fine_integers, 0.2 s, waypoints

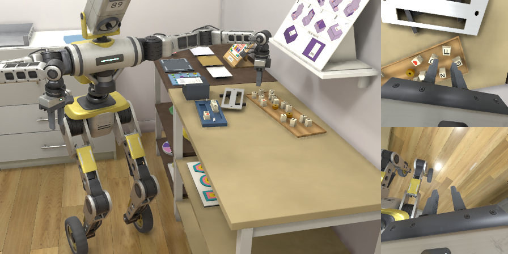R 270 -282 103, -12 -6 -99, 47 -88 0, 30. L 275 655 86, 0 -1 -100, -68 73 -1, 30. Base. Camera 1723 -636 792, -76 48 -44, 53 85 1
27024,-28235,10285,30116,7591,-2000,2987,27539,65538,8585,11538,-29213,149,2962,0,0,0

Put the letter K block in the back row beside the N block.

27016,-28240,10284,30116,7589,-2001,2986,27585,65947,8486,13921,-28164,149,2962,-4,-4,-2
